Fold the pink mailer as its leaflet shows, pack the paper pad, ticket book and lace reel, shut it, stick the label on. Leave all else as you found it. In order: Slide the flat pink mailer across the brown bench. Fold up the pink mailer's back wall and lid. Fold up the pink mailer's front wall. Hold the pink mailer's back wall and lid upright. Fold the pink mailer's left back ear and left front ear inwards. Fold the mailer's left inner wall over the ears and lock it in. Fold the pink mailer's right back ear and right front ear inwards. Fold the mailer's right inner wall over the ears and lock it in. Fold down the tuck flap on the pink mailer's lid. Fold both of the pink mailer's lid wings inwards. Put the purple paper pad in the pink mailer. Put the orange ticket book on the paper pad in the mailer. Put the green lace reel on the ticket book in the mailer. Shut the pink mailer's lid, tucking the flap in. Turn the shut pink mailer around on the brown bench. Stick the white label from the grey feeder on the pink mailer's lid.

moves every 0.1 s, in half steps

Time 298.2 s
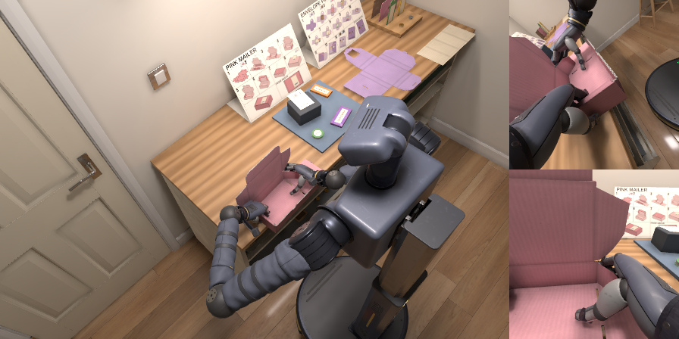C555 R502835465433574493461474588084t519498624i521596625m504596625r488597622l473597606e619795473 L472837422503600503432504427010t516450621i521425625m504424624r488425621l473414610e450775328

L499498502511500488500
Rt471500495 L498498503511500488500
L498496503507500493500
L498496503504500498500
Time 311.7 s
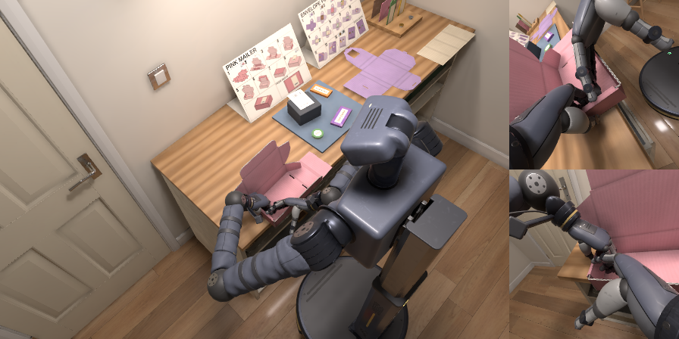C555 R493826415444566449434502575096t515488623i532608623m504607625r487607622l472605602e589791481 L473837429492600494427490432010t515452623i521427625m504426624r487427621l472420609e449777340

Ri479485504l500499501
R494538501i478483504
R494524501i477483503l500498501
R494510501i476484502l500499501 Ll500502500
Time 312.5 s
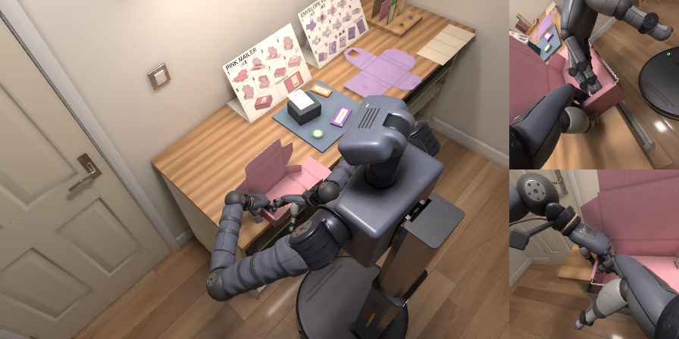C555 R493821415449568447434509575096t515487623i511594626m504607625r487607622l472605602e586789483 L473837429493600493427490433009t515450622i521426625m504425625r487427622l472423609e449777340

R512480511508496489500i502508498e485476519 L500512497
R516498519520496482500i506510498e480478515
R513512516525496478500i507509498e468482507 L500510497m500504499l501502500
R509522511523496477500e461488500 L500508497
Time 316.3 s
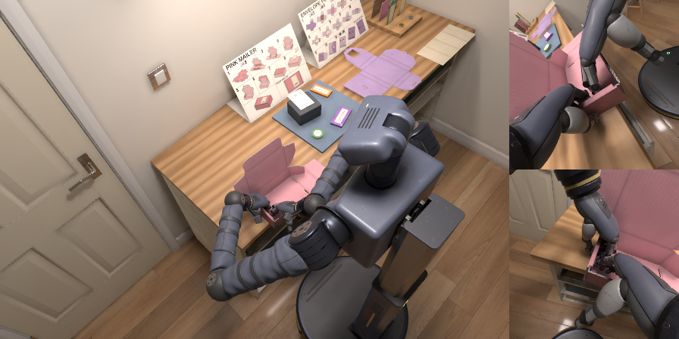C555 R493835417474593473441507580096t515487623i525602625m504607625r487607622l472605602e567789475 L473837429493599493427490432006t515449621i521429625m503426624r487427621l473426609e449777340

R518444513483504520500i501495501
R511438508479502527500i496504499
R505446503478502528500i495507498 L503514500
R497458498475502529500i496507498e543500518
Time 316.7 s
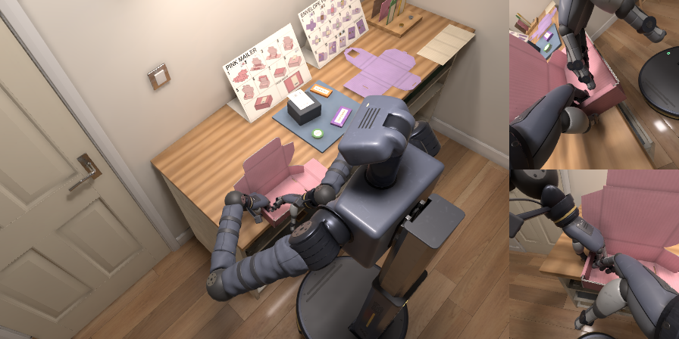C555 R495822417458582462442508581096t515487623i523603625m504607625r487607622l472605602e576788481 L473837429493599493427490432006t514449621i521428625m504427624r487427621l473427609e449777340

R492470494474502526500i498503499e541502511
R490492493480502522500e534510500
R492512494484502516500
R495514497
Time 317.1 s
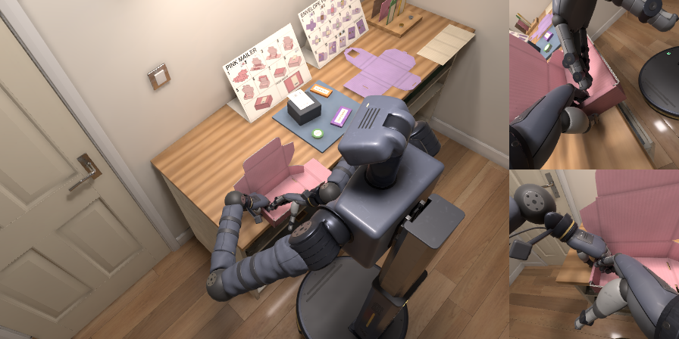C555 R493819415445568451441510580096t515487623i521606624m504607625r487607622l472605602e584789482 L473837429493599493427490432006t514449621i521428625m504427624r487427621l473427609e449777340

R497506500
hold
hold
R492504497 L500516500
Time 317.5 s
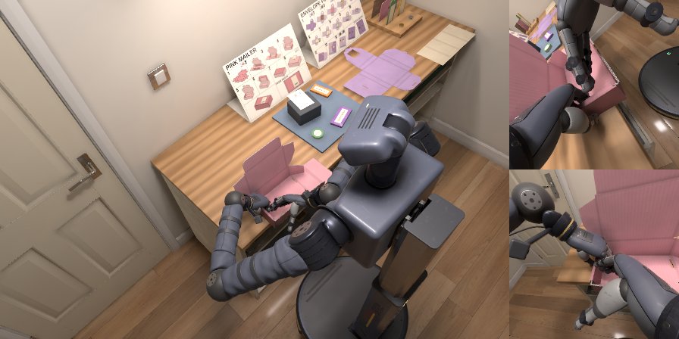C555 R493820415444567451442511580096t515487623i521606624m504607625r487607622l472605602e584790482 L473837429493599493427490432006t514449621i521428625m504427624r487427621l473427609e449777340

R487506494500498500500 L500518500
R489508495
R494512501
R499516502 L500518500
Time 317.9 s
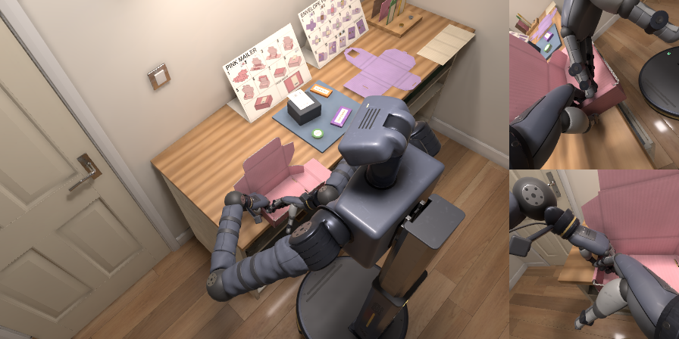C555 R491822414445567450441510580096t515487623i521606624m504607625r487607622l472605602e583790481 L473837429493600493427490432006t514449621i521428625m504427624r487427621l473427609e449777340

R499518502
R499526502
R496536502498500499500e503504495
R494546501i496499500e502504497
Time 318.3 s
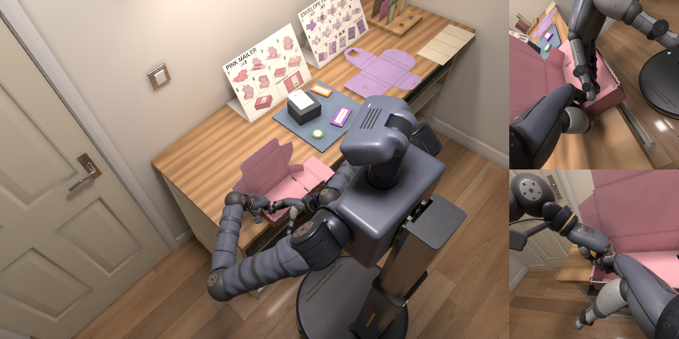C555 R492824414442565451441507580096t515487623i528607624m504607625r487607622l472605602e584792479 L473837429492599494427490432007t514450622i521429625m504427624r487427621l473427609e449777340

R494550501i495498501
R496548502i492497501
Ri490497501
Ri488493502
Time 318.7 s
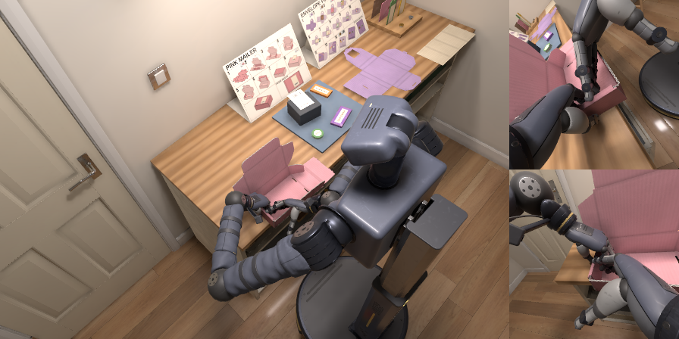C555 R492826414440565454442503581096t515488623i531610623m504607625r487607622l473605602e586793479 L473837429492599493427490432007t514450622i520429625m504427624r487427621l473427609e449777340

Ri486493502l499499501
Ri485492503
Ri484490503l498499501
R491538499i483489503
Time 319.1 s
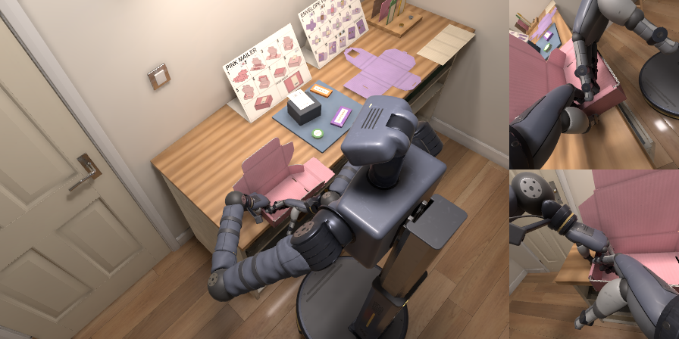C555 R492826414439565454441503581096t515488623i530610623m504607625r487607622l472605602e586793478 L473837429492599493427490432007t514450622i520429625m504427624r487427621l473427609e449777340

R491542499i483488503 L498518499
R493546500i482487503
R494550501i482486503 L497518498
R493554500i481485503
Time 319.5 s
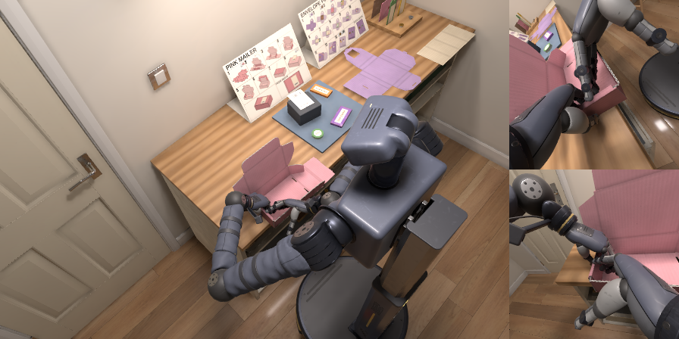C555 R492826415438564454441501581096t515487623i529609623m504607625r487607622l471604602e586793478 L473837429492599494427490432007t514450622i520429625m504427624r487427621l473427609e449777340

Ri480484503
Ri479482503l500499500
R494552498i478482503l501500500
Rl501500500
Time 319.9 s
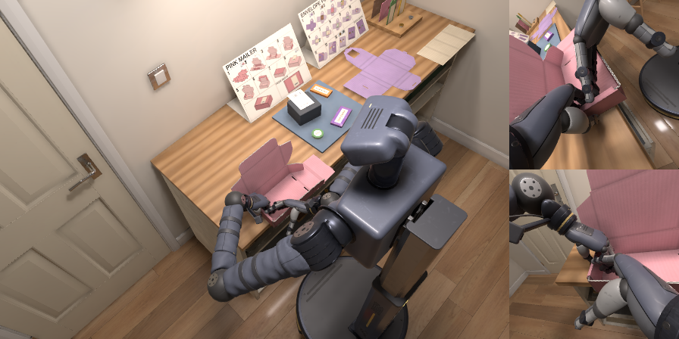C555 R491826415438564455441500581096t515487623i532608623m504607625r487607622l472605602e586793478 L473837429492600494427490432007t514450622i520429625m504427624r487427621l473427609e449777340

L497520498
hold
R496542499
R496512499l499499501
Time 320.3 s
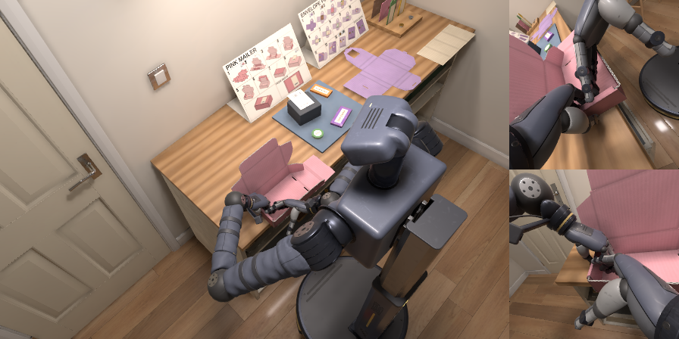C555 R492826415439564454441501581096t515487623i532608623m504607625r487607622l472605602e586793478 L473837429493600494427490432007t514450622i520429625m504427624r487427621l473427609e449777340

R494482501e476478520
R496466502490498483500i481483502
R501454506496498488500i502505499
R512474511507496483500i503509498l500501500 L500516497
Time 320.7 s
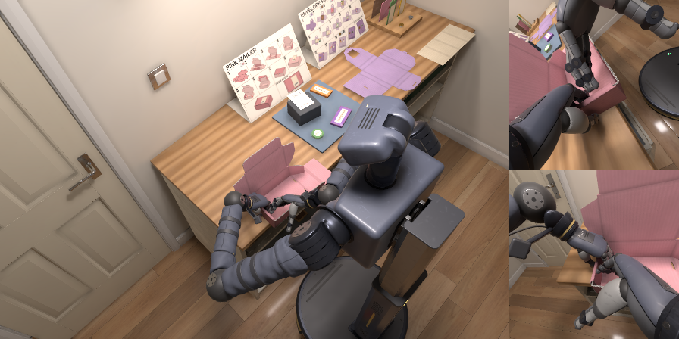C555 R492819415446569452441509580096t515487623i512595626m504607625r488607622l472604603e583790481 L473837429493600494427491432006t514449621i521429625m504427624r487427621l473427609e449777340

R516496516517496480500i506511498 L498514499
R513512516520498478500i506508499e471482507 L498512499
R506520512522498476500i504505499e463486501 L500510500
R503528507521496473500i504502500e459492493 L500508500
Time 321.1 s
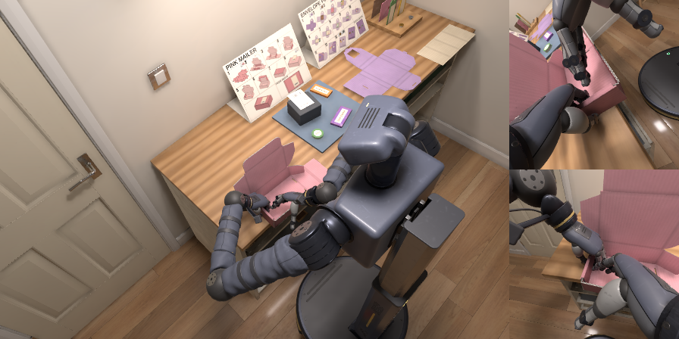C555 R495822419459583463441507580096t515487623i519604625m504607625r488607622l472603603e577786483 L473837429493599493427490433006t514449621i521429625m504427624r487427621l473427609e449777340

R499534502518496474500e459498486 L500506500
R496542499516498477500e465502480
R494548498513500482500e472506478
R497542498508500489500
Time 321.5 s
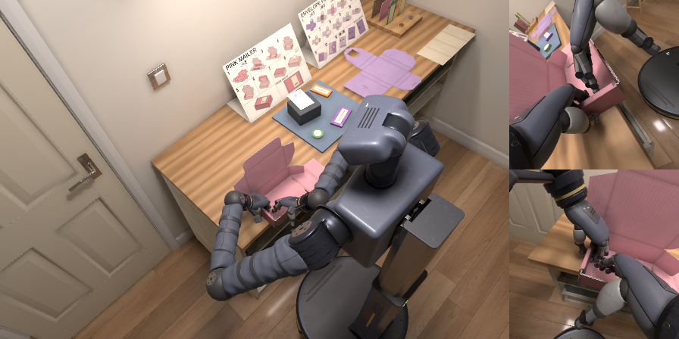C555 R495832419473592472441508580096t515487623i521605624m504607625r488607622l472603603e569787479 L473837429493599493427490433006t514449621i521429625m504427624r487427622l473427609e449777341

R497528498505498493500
R497514500
hold
hold
hold
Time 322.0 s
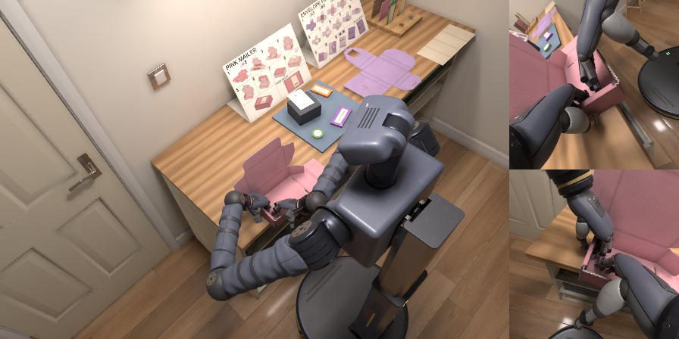C555 R495834419476593473440508580096t515487623i521605624m504607625r488607622l472603603e568787478 L473837429493599493427490433006t514449621i521429625m504427624r487427622l473427609e449777341

R491500496500502500500
R481500489
R476500486 L502506501
R479502485 L503506502
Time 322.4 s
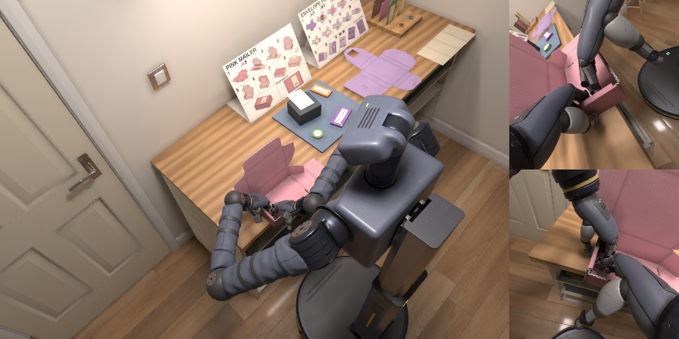C555 R492834417475593473441508580096t515487623i521605624m504607625r488607622l472603603e565788475 L473837429493599492427489433006t514449621i520429625m504427624r487427622l473427609e449777341

R483502486 L505506503
R483504486
R486512488e489500492 L506506502t505475486i500514496m500503499r500504499l500501500
R493520493i506500501e495500497 Li500512497
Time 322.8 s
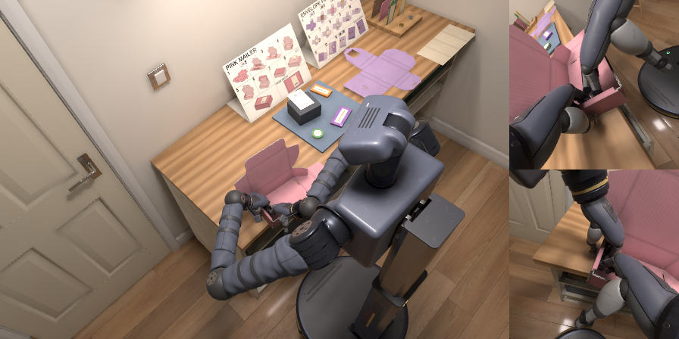C555 R489835415475593474443507582096t515487623i516607623m504607625r488607622l472603603e563789472 L473837429492599492427489432005t513450622i520432624m504428624r487427622l473426609e449777341

R496524495i507499501 Lm500502500
R498528496i508499501 Lt507473485
R495526497i508498501r499499500
Ri507497501r498499501
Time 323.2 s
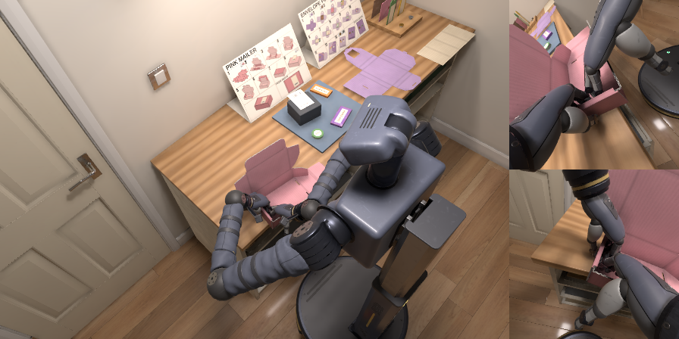C555 R490836415473594477443504582096t515487623i518608623m505607625r490608621l472603603e563789471 L473837429492599492427489432005t513450622i521432625m504428624r487427621l473426609e449777341

Ri507496502r497498501
Rm499500500 Lt508473485
Ri508496502r496498501 Lt506479490i500508498r501503499l500501500
Ri508496502 Lt502493497i500503499m500501500r500501500
